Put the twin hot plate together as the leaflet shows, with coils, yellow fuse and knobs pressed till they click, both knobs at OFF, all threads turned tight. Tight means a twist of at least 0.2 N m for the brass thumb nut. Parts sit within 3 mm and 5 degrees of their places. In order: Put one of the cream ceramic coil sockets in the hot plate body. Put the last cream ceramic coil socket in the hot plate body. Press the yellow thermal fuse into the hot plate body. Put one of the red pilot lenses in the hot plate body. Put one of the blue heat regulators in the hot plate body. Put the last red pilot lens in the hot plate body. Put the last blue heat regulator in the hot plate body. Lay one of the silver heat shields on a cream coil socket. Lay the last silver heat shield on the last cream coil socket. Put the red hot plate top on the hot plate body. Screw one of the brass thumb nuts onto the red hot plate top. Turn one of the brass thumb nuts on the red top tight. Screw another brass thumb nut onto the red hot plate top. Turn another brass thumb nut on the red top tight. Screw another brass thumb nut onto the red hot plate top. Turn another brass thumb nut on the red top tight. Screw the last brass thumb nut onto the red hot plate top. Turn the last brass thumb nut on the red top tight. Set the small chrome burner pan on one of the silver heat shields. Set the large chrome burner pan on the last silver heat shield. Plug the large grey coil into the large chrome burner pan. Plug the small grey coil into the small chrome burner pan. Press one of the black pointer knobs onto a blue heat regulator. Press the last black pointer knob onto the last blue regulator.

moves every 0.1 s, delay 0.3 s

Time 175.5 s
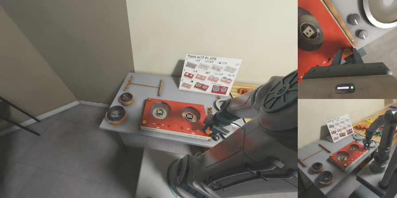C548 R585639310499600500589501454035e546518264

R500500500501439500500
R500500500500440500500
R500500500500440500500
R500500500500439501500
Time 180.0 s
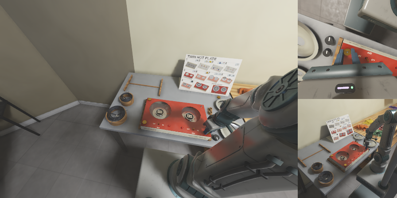C548 R585640310499600500402499482023e546518264

R500500500500493500500
hold
hold
hold
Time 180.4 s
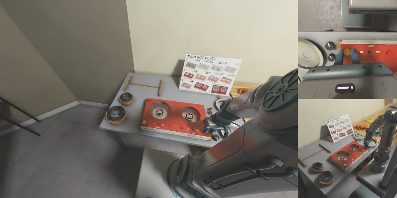C548 R585640310500600500401500513023e546518264

hold
R500500500500499500511
hold
hold
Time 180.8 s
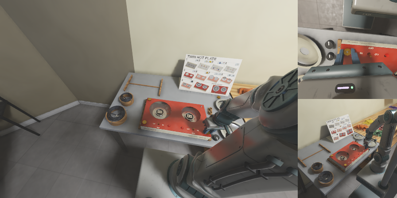C548 R585640310500600500400500498023e546518264

hold
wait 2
R502488502500498500500
R505478507500493500500
R515482520500479500500
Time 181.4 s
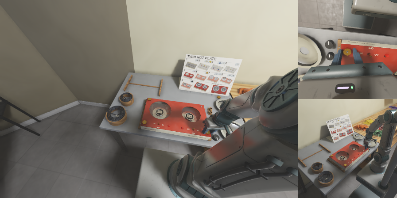C548 R585640311500600500400500497034e546518264

R525496533500465501506
R531505541500457501500
R532507542501455500500
R531507541501455500500
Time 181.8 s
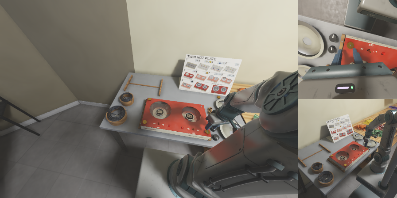C548 R590634318499600500404499471040e548518267

R532508542501455500500
R531509542501455500500
R531509541501455500500
R531508541501455500500
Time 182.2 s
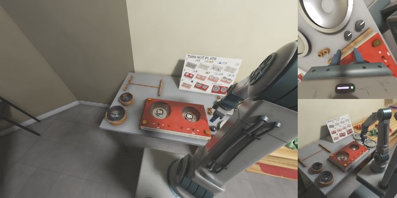C548 R603636335499600500441499420040e559523285

R531508542501455500500
R531508542502455500500
R531509542502455500500
R532508540501455500500
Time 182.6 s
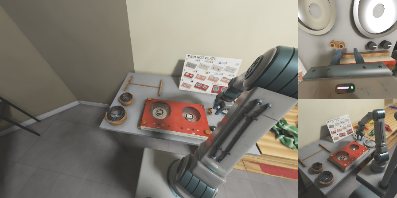C548 R616639352499600500500500400040e571531298

R531508541501456500500
R531508541501456500500
R532508541502455500500
R532508541502455500500
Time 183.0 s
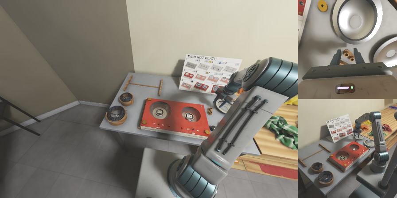C548 R629643369499600500560500420040e584543307

R531508541502456500500
R528508537501460499500
R525506531501467499500
R515503518501480499500
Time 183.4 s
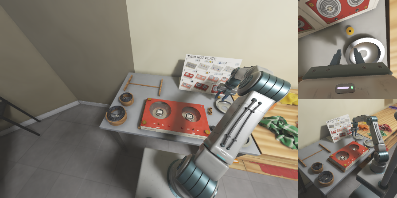C548 R642646386498600500596502471040e597562317

R506501507
hold
hold
R499504499501500500500
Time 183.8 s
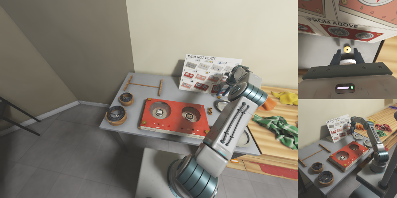C548 R649648394499600500600501503040e600576323

R499509498
R499512498
R500512499
R500509500
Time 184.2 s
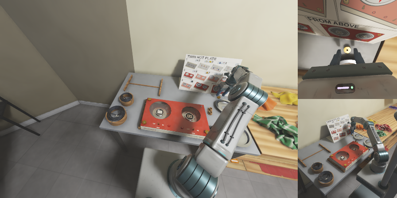C548 R649649394499600501600501503040e601575323

R500505500
hold
hold
hold
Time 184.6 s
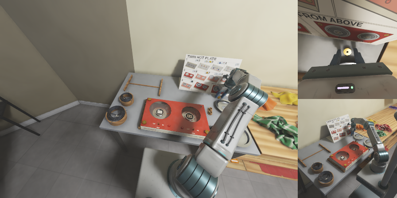C548 R649653394499600501600501503040e601576323

R500500500500500500460
hold
hold
hold
hold
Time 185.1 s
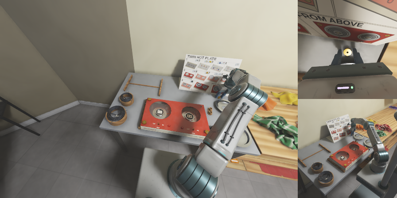C548 R649653394499600501600501503024e601576323

hold
R496485497500495500500
R489471493501488500500
R478464486501476500500e494460477
R468470479500466500500
R462477476500459500500
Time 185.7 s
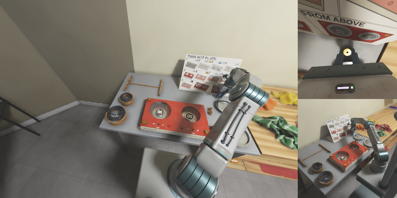C548 R647648392499600501599501510024e600571320

R460482475501458500500
R460487475501458500500
R460490475501458500500
R460492475500458500500
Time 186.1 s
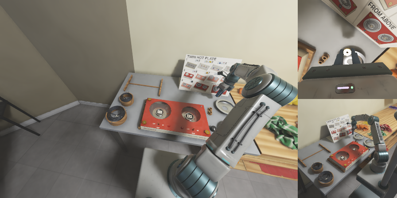C548 R632638383499600501581500559024e596553308

R461492474500458500500
R461492475501457500500
R460492475501457500500
R460492475500458500500
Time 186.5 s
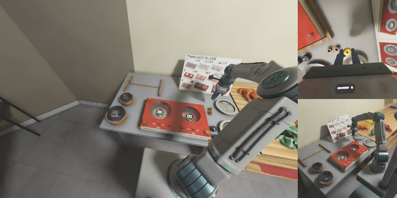C548 R616635373499600501533500594024e591542297

R461493475500459500500
R465493477501462500500
R471495481501468500500e491490480
R482499489500481500500
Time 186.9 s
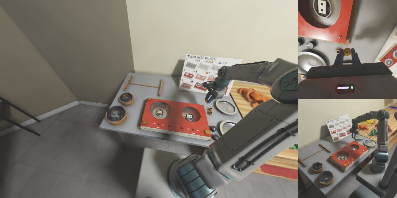C548 R600632363500600500474499596024e585533287

R493502496
R500502500
hold
hold
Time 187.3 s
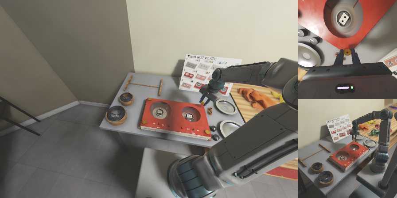C548 R592631357500600501446499584024e582530282

hold
R504504502
R507508503500500501500
R506509503
R503507501
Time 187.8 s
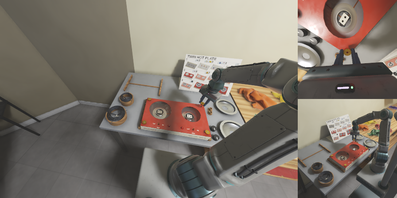C548 R592632357500600501446499584024e583531282

R500506500
R500506500
R500504500
hold
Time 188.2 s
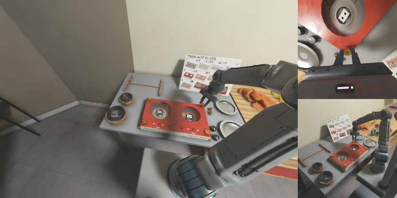C548 R594635358499600501446499584024e586533283

hold
hold
R500504500
R500508500500504500500
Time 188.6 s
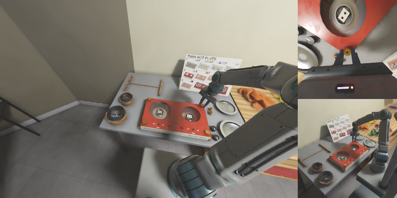C548 R594637358499600500446499584023e586533284

R500507501499524500500
R500503501499545500500
R500500501498557500500
R500500501498560500500
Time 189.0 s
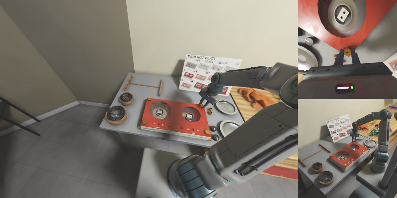C548 R594639358498600500457499590023e586533285

R501500501498561500500
R501500501498561500500
R501501501498561500500
R501501501498561500500e490498507
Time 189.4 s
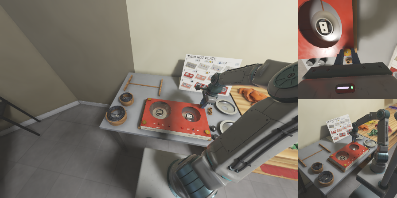C548 R594639358499600501537500593023e578531289

R502501501498561501500
R502501501498561501500
R502501501498561501500
R502501501498561500500
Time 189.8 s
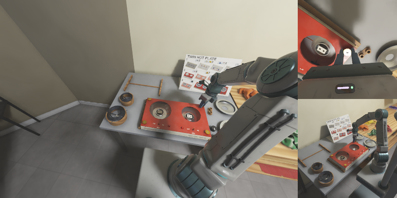C548 R594639359499600501595500532023e573529291

R502501501499560500500
R503501501499560500500
R503501501499561500500
R503501500498561500500
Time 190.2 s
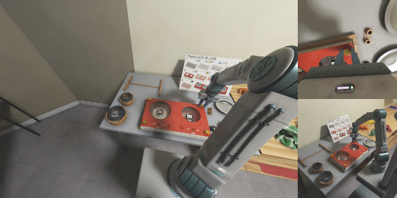C548 R594639359499600501586501450023e568529294

R503501500498561499500e492500505
R503501500498561499500
R503501500498561499500
R503501499498561499500
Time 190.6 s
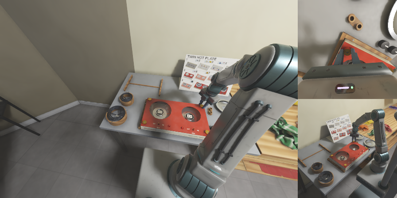C548 R594639358498600501519501402023e564528296

R502501499498561499500
R502501499498559499500
R502501499498551500500
R502501499498540500512
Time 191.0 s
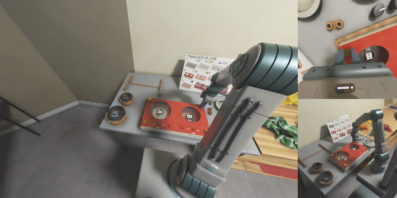C548 R594639358499600501438500421023e560528298

R502501499499523500500
R501501499499509500500
hold
R500500500500496500500
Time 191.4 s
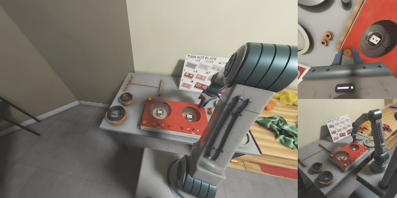C548 R594639358499600501406499467035e556528300

R500500500500476500500
R500500500501454500500
R500500501501442500500
R500500500501440500500e514500493
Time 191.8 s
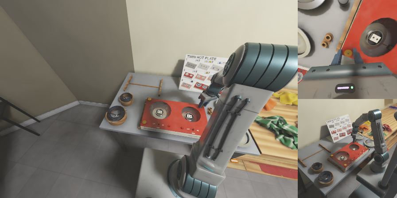C548 R594639358499600500410499457035e557529299

R500499500501440500500
R501499499501440501500
R500500500501439501500
R500500501501439500500
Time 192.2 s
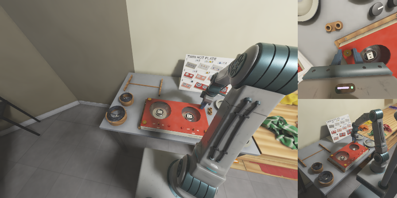C548 R594639358500600500471500404035e562528297

R500500500501440500500
R500500500501440500500
R500500500501440500500
R500499500502440500500
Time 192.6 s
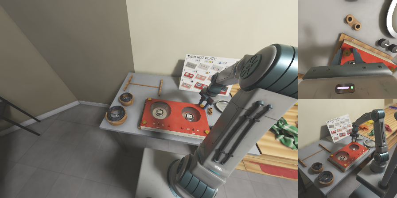C548 R594639358499600500553501415035e566528295

R500500500501440500500
R500500500501440500500
R500500501501439500500
R500499500501439500500
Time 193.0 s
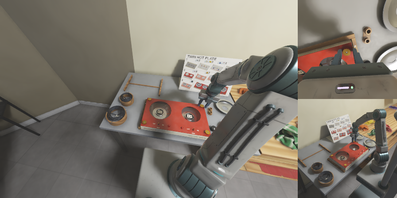C548 R594639358499600501599501485035e570529293

R500500500501440500500
R500500500502440500500e517504492
R500500500502440500500
R501499500502440500500
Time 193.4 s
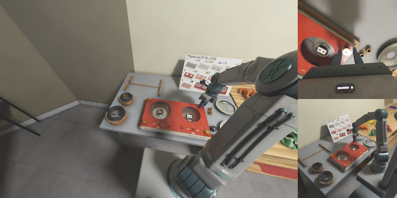C548 R594639358499600500576500565035e575530290

R500499500501440500500
R500499500501441500500
R500500500501449500500
R500500500502461500465
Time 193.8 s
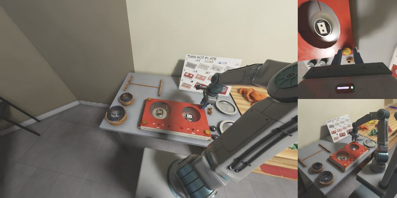C548 R595639358499600500501500600035e582532287

R500500500501478500500
hold
hold
hold
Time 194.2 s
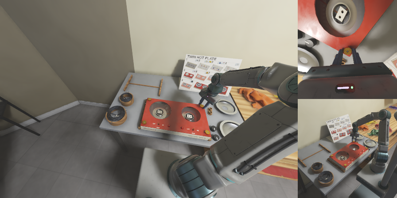C548 R594639358499600501447499585023e587534285

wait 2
R500500499499524500500
R500500499499547500500
R500501499498560500500
R500501500498561500500
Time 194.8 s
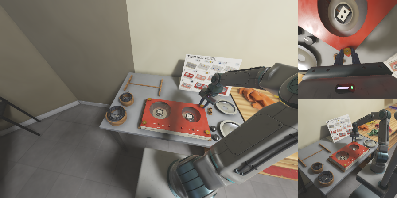C548 R594639358499600501448499586023e586533285

R500501500498561500500
R500501501498560500500e488498507
R500501501498560501500
R501501502498561501500
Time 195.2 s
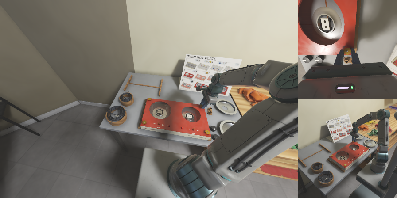C548 R594639358499600501528499596023e578530289

R501501502498561500500
R501501502498560500500
R502501503499560500500
R502501503499561500500
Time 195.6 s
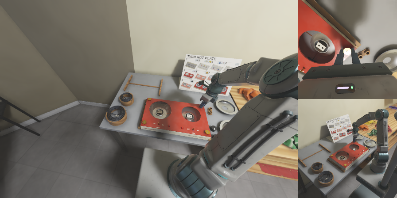C548 R594639358499600501591501542023e573529291

R503501503499561500500
R503502503499561500500
R504502503499561499500
R504502502499561499500e493500506
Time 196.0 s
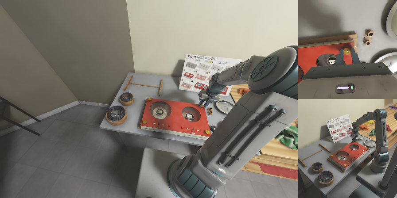C548 R594638358498600500591501459023e568528294

R505502502498561499500e494500505
R506502501498561499500
R506502500498561498500
R506502500498561498500
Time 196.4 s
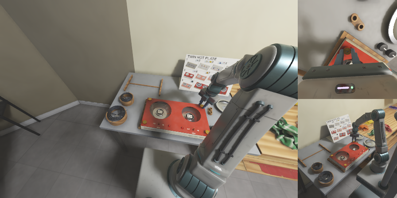C548 R594639358498600501528501404023e564528296

R506502499498561498500
R506502499498559499500
R505502498498551499500
R505501498498539499512
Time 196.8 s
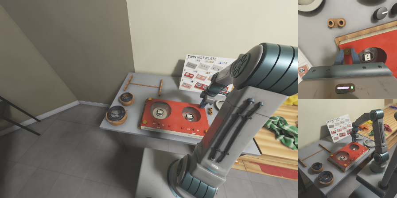C548 R594638359498600501446500416023e560528298

R505501498498523499500
R502501499
hold
R499500500500495500500
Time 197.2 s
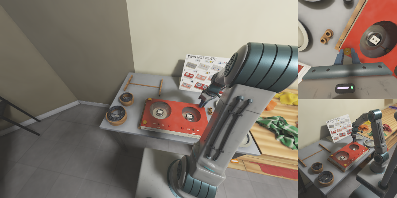C548 R595639358499600501406499466035e557529300

R499500500500475500500
R499500501501454500500
R499500501501442500500
R500500500501440500500e513500493
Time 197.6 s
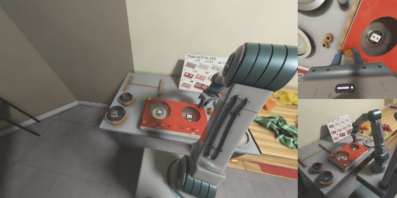C548 R594639358499600501407499464035e557529300

R500500499501440500500
R501500499501440501500
R501500500501440501500
R500500500501440500500
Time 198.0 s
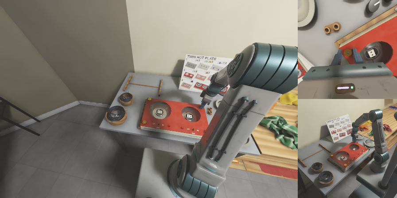C548 R594639358499600500461500408035e562528297

R500500500502440500500
R500500500502439500500
R500500500501439500500
R500500500501440500500
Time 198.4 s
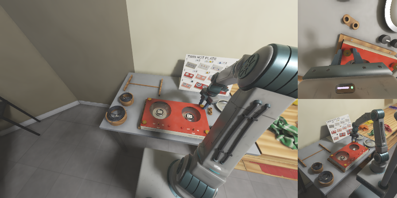C548 R594639358499600500544501410035e565528295

R499500500501440500500
R500500500501440500500
R500500500501439500500
R500500500502440500500e516503492
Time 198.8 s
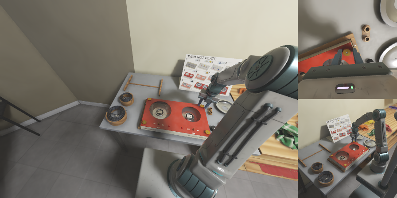C548 R594639358499600501597501474035e570529293

R500500499502440500500
R500500499501440500500
R499500500501439500500
R500500501502440500500
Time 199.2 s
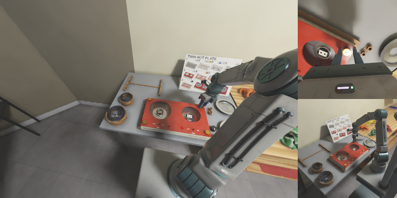C548 R594639358499600501583500556035e576530290

R500500500502440500500
R500500500502441500500
R500500500501449500500
R500500499501461499465
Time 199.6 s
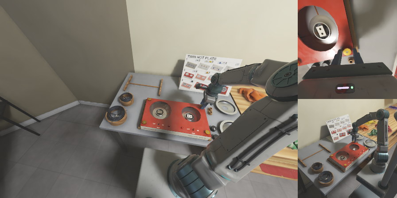C548 R594639358499600501512500599035e582532287

R500500500501478499500
hold
hold
hold
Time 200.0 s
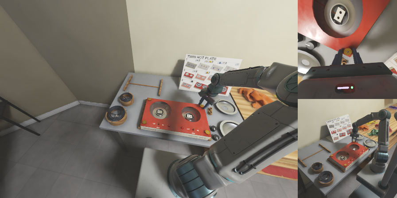C548 R594639358499600500449499586023e586533285

hold
hold
R500500499499524501500
R500500499499547501500
R500501499498559500500
